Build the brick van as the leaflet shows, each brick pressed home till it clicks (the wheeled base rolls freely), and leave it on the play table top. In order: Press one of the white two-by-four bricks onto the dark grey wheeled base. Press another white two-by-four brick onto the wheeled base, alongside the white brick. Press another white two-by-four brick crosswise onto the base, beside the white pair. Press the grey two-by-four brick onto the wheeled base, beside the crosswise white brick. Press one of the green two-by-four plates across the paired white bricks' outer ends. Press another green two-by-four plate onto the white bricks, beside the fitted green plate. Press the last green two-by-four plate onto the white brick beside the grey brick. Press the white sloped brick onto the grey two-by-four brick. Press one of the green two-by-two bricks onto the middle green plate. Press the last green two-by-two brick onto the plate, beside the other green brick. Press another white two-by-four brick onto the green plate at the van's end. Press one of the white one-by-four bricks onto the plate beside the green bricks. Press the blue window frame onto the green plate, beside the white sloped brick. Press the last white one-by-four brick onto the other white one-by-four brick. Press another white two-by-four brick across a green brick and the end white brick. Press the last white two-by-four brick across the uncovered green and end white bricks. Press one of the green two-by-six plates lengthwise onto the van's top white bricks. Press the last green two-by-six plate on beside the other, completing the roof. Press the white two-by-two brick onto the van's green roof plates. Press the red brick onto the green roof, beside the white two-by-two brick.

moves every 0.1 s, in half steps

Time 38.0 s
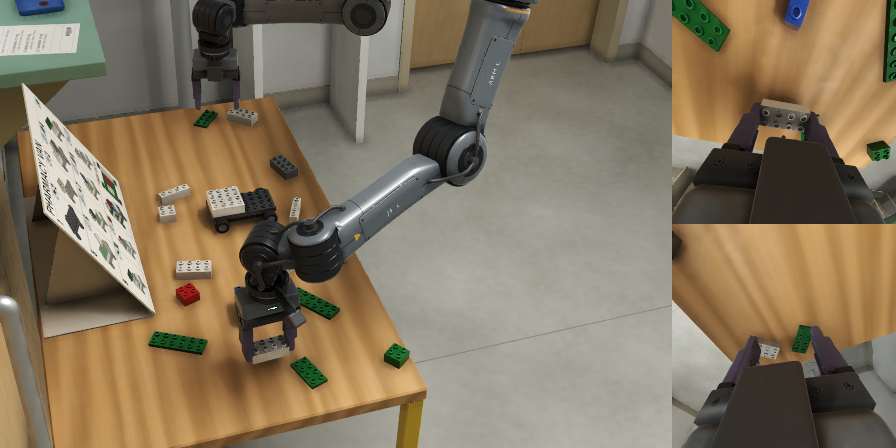C538 R444782707500600500400500493073e525723713 L482790527500600500593500537062e554715567

R548510457500534500500 L489478572500470500500
R563512441500548500500 L489476599500458500500
R573512431500556500500 L485474618500452500500
R578512425500560500500 L483476627500448498500
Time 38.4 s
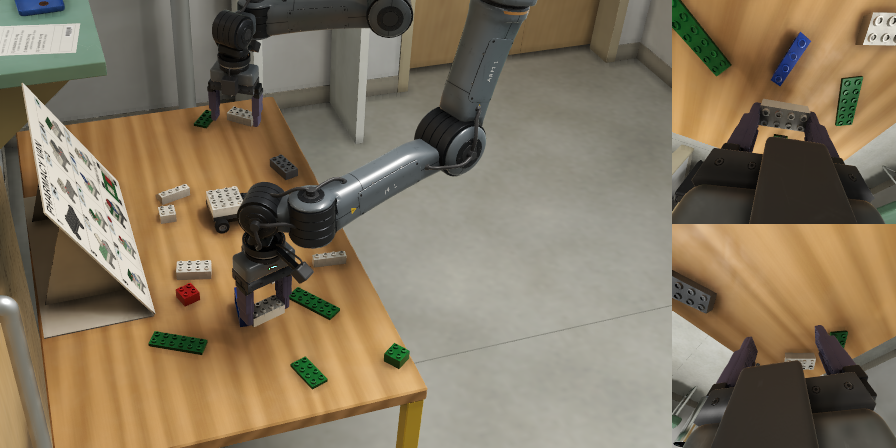C538 R458785694500600500404500528084e538724714 L479784548499600500577501564062e556720585

R577514423500560500500 L483480627500446500500
R575514424500558500500 L483486627500448500500
R574514428498556500500 L483490627502448500500
R562514439498548500500 L481492625502448500500
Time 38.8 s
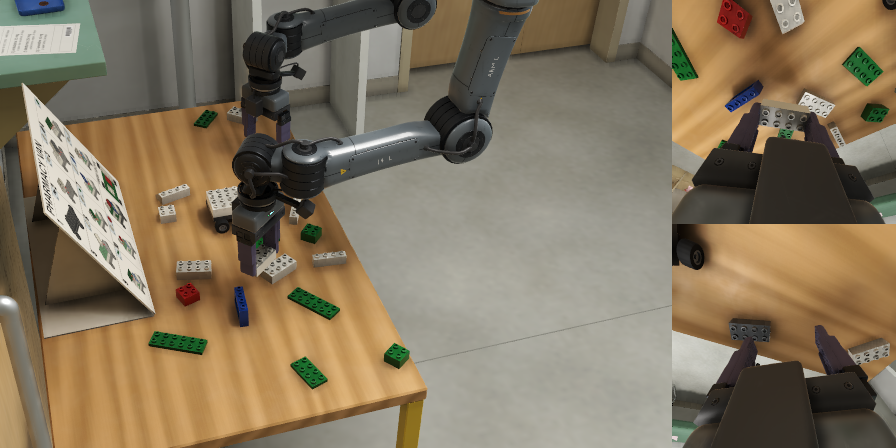C538 R475788678500600501426499567084e548723723 L475781577500600500545500589062e561723597

R547512453498536500500 L481494625500448500500
R530510469500524500500 L481496627500446500500
R518508482500514500500 L483498627500446502500
R507504492498508500500 L482500623500448502500
